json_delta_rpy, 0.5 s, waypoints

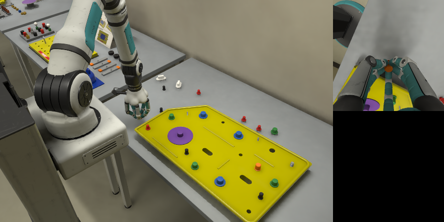R 402 255 12, 0 0 -100, 97 -24 0, 13, tips 0 -15 145, 14 -4 146, 9 12 145, -8 11 145, -14 -5 145. Base. Camera -93 -666 885, 44 63 -64, 79 -61 -6

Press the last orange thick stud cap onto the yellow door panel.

{"arm": {"position": {"x": 35.6, "y": -77.1, "z": 59.0}, "rotation": {"roll": -0.1, "pitch": 0.1, "yaw": 0.0}, "grip": 0.00, "thumb": {"thumb_x": 0.0, "thumb_y": 13.8, "thumb_z": -8.4}, "index": {"index_x": -21.8, "index_y": 5.9, "index_z": -14.9}, "middle": {"middle_x": -11.6, "middle_y": -15.8, "middle_z": -12.2}, "ring": {"ring_x": 12.2, "ring_y": -17.0, "ring_z": -13.4}, "little": {"little_x": 19.6, "little_y": 7.3, "little_z": -13.3}}}
